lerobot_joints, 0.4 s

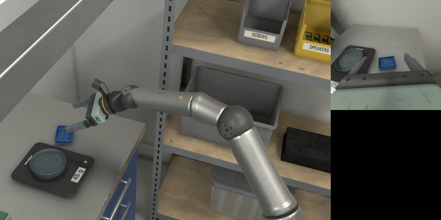R joints 32 41 17 70 -127 -28 -79, 808 -184 98, 85 22 -49, 27 -96 3, 105. Torso joints 298. Camera 256 741 1065, 19 -73 -66, -95 -30 7
{"j1.pos": 31.6, "j2.pos": 40.9, "j3.pos": 16.7, "j4.pos": 70.1, "j5.pos": -126.8, "j6.pos": -28.5, "j7.pos": -79.3, "grip.pos": 95, "t1.pos": 297.9}

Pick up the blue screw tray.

{"j1.pos": 30.0, "j2.pos": 43.0, "j3.pos": 12.2, "j4.pos": 66.9, "j5.pos": -131.8, "j6.pos": -37.1, "j7.pos": -75.2, "grip.pos": 95, "t1.pos": 297.9}
